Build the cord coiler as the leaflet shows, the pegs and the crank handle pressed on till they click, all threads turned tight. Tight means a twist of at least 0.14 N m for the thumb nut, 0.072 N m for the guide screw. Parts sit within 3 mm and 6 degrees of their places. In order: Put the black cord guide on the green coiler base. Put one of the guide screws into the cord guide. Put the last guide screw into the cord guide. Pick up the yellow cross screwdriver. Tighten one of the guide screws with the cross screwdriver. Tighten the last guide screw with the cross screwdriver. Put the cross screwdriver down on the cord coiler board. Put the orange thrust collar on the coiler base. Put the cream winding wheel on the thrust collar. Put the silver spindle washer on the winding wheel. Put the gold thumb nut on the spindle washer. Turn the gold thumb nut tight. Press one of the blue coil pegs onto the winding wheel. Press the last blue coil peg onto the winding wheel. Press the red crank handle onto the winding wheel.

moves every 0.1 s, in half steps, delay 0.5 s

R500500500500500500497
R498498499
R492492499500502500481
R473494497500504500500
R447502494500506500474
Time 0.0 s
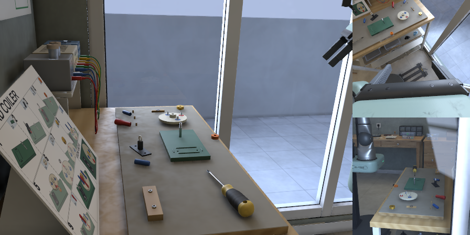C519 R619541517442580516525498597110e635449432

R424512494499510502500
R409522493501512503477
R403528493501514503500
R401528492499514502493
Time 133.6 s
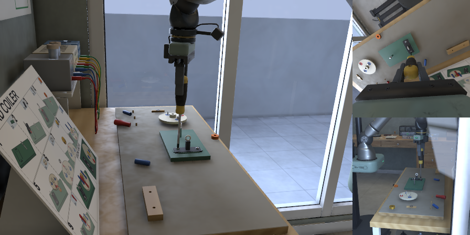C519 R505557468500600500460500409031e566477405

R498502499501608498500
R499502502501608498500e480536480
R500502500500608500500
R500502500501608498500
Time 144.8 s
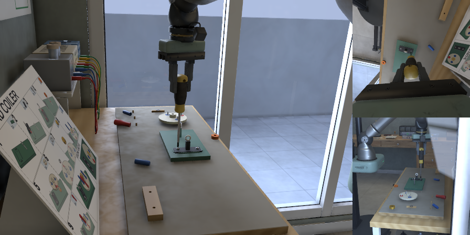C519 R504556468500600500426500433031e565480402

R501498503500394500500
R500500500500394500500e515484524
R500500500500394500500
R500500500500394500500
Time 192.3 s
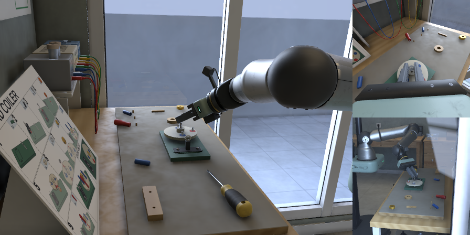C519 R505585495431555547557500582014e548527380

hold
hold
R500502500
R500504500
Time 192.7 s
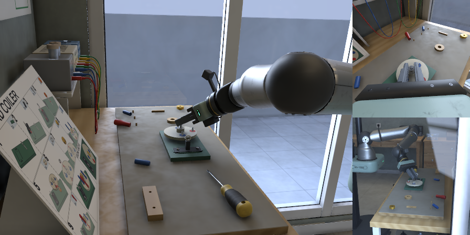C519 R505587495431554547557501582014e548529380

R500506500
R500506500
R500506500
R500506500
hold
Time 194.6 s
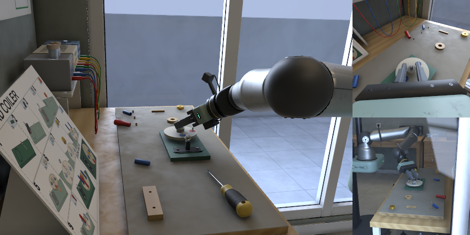C519 R505588494431554547557501582024e548529380

R499512597500504500505e467512592
R499518604500504500500e469522597
R499516604500504500500e476526598
R500516602500504500500
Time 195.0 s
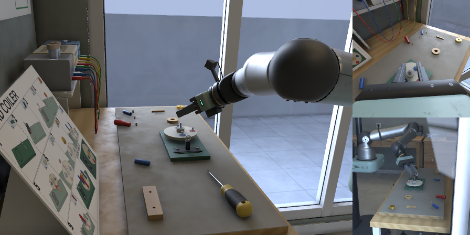C519 R507579499431555548558500582034e547524386

R500518602499504497500
R500518602499504497500
R500516602500504500503
R499516604500506500500e506524591
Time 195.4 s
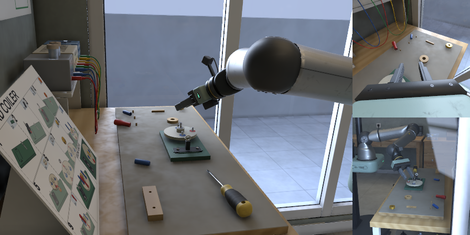C519 R506582521433556550560500580039e540528407

R498516601e511526589
R497518597500504500500e516524591
R499516591500504500500e520524586
R499510568500504500500
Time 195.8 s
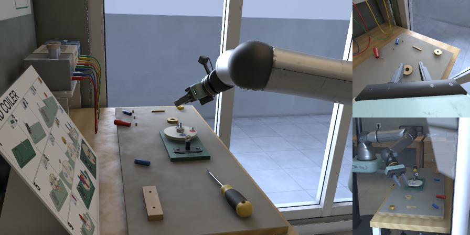C519 R506586544436557551562500578039e539531429

R500506542
R498502518
hold
hold
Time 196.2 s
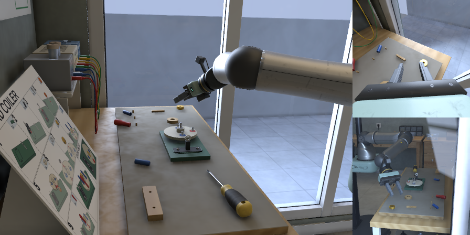C519 R506590566438557553565500576042e543537449

hold
R499506502
R499512502
R499522502
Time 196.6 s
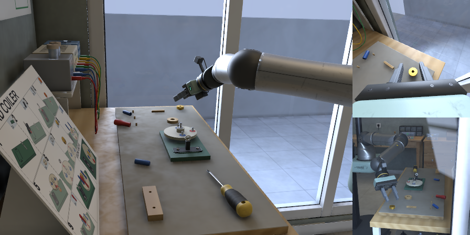C519 R506591575438557554566500575042e544538454

R499530502
R501530503
R502524501
R500518500
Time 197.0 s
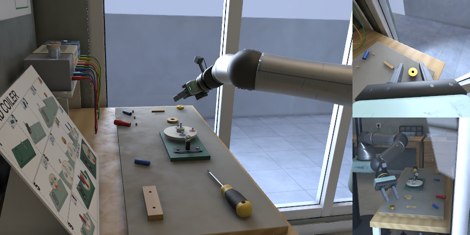C519 R506592575438557554566500575042e545539455

R500510500
hold
R500500500
R500500500501500498460
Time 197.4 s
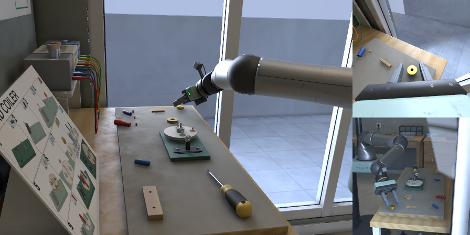C519 R506598575438557554566500575042e545542456

R500500500501500498460
R500500500500500500460
R500500500
hold
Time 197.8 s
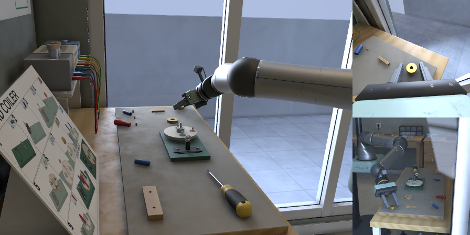C519 R506600575438557554566500575042e545543456

hold
R500500500500500500474
hold
hold
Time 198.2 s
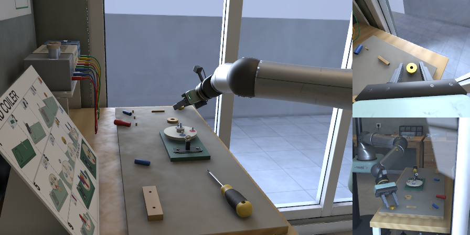C519 R506600575439557554566500575042e545543456

hold
R500492494
R500484483500498500500
R500474458500496500500
R499472432500492500500
R500472411500490500500e480474420
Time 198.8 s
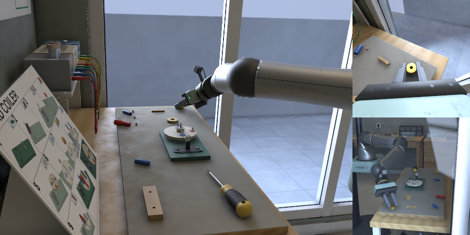C519 R506600575439557554566500575025e545543456

R502474401498490499500e481478410
R502474394498490499500
R502476394500490500500
R502476394500490500500
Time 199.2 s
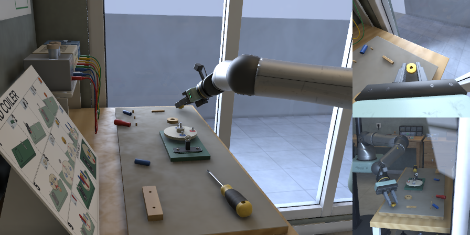C519 R506595568437557553564500576025e542539447

R500476394501490498500
R500476394499488497500e506478411
R502476394498488499500e511480410
R502476394500490500500e519470411
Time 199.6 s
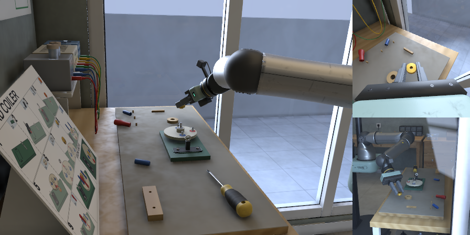C519 R506589546434557548559500581025e539533428

R502476394500490500500e524470409
R501486403500490500500
R501500415500492500500
R500510441
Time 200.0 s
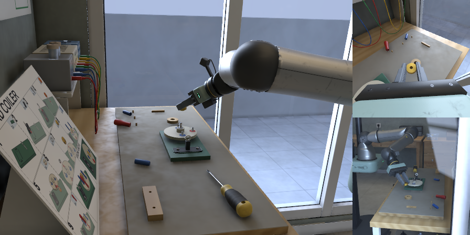C519 R507584522430558542552499586025e540527407

R500512464
R499508485
hold
hold
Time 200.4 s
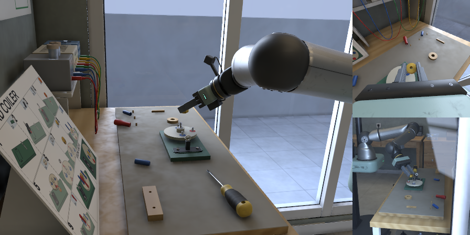C519 R507580500427557538545499589025e546523389

R497500503
R492500504
R490504505
R490506505
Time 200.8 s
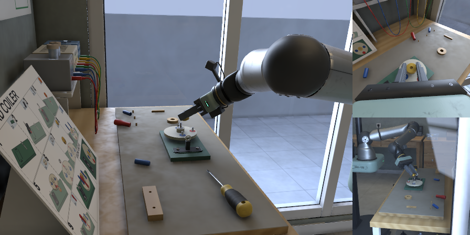C519 R507582493427558537545499590025e547523385

R492508504
R497510501
R500512500
R500510500
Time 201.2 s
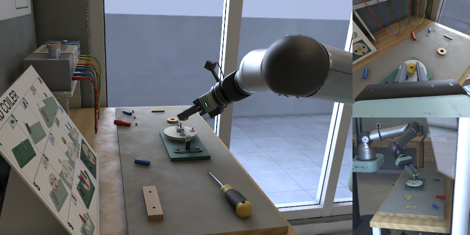C519 R506582494427558537545499590025e547523385

R500506500
R500504500
hold
hold
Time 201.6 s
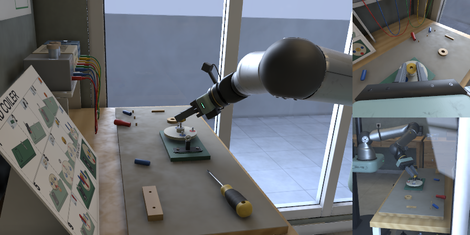C519 R505584494427558537545499589025e546525386

hold
R500502500
hold
R500504500
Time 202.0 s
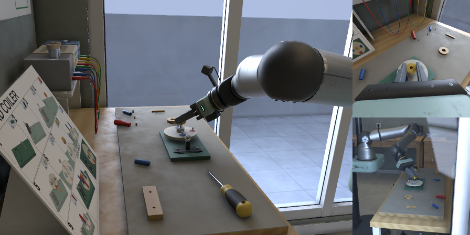C519 R505586494427558537545499590025e546526386

R500506500
R500506500
hold
R500502500
hold
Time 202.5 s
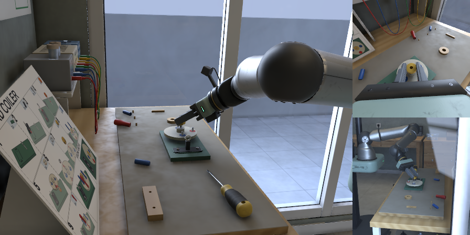C519 R505586494427558537545499590025e546526386

hold
R500502500500500500515
hold
hold
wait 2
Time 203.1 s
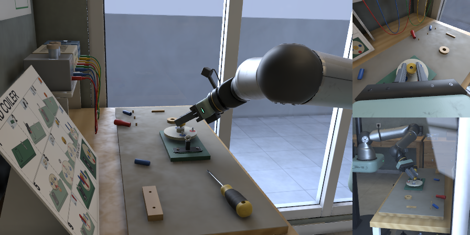C519 R505587495427557537545499589025e546527386

hold
R502494501499500497500
R503488499498500495500
R503488499493500489500
R501492498490500481500e504470506
R500496500488500474500
R500500500485500469500
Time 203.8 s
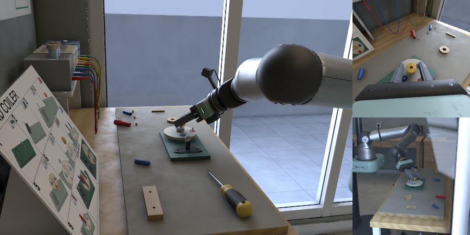C519 R505587494427558537545499589040e546526386

R502502501484500469500
R501504498484500469500
R501502498484500469500
R502502501485500469500
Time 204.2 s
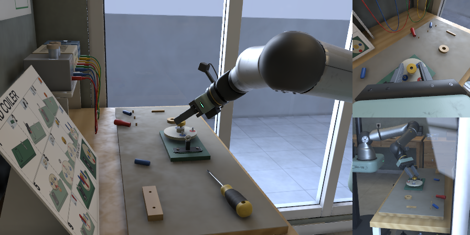C519 R505585494434568533545500589040e547520388

R502502501485500469500
R503500499484500469500e489510532
R503500499484500469500
R503502499484500469500
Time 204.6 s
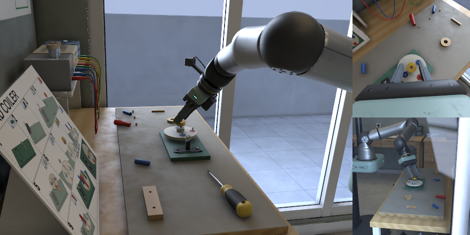C519 R505585494452585523544500590040e547514394

R503500499485500469500
R503498499487500472500
R503500499490500480500
R502500501494500487500
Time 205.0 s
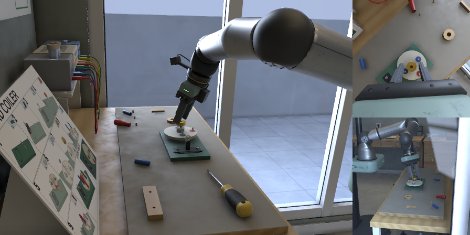C519 R506585494474596513545500589040e544515401

R501498498496500494500
hold
R500500500
hold
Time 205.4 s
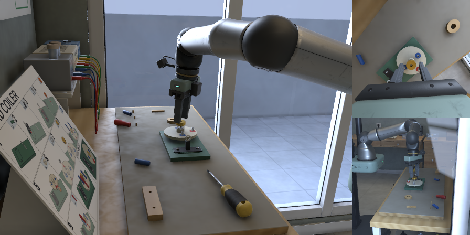C519 R506585494496600502545500589040e542518409

hold
R500504500
R498508499
R498512499
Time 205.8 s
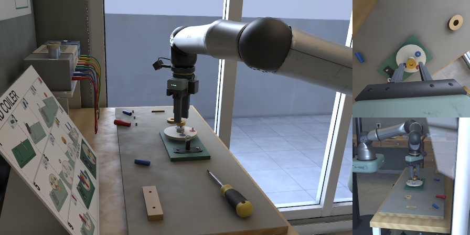C519 R506585494500600500545500589040e542518411

R500514500
R500514500
R500510500
hold
hold
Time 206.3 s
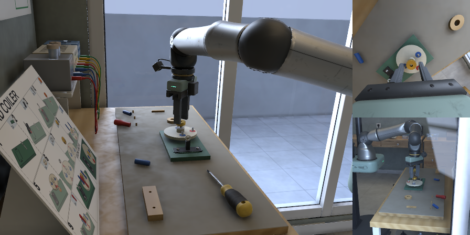C519 R506587494500600500545500589040e542519411

R498500499500500500460
hold
hold
hold
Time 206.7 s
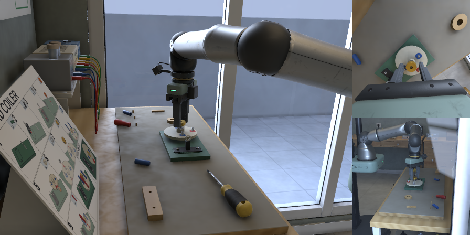C519 R506589494500600500545500589040e541520411

hold
hold
R500500500500540500500e497514497
R500500500500582500500
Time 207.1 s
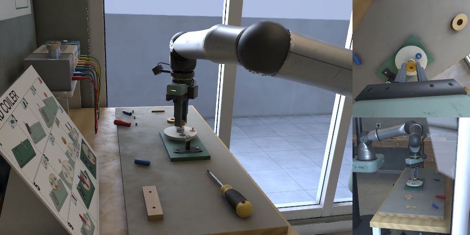C519 R506589494500600500545500589025e541520411

R500500500500596500500
R500500500500598500500
R500500500500598500500e497516497
R500500500500596500500
R500500500500596500500e497518497
R500500500500598500500
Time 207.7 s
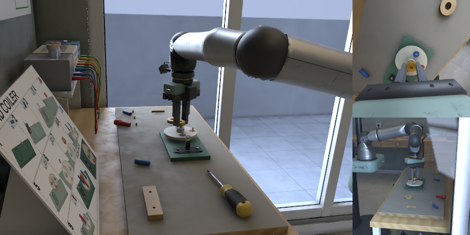C519 R506589494500600500582500557025e541522411

R500500500500598500500
R498500499500598500500e498512499
R498500499500596500500
R498500499500596500500
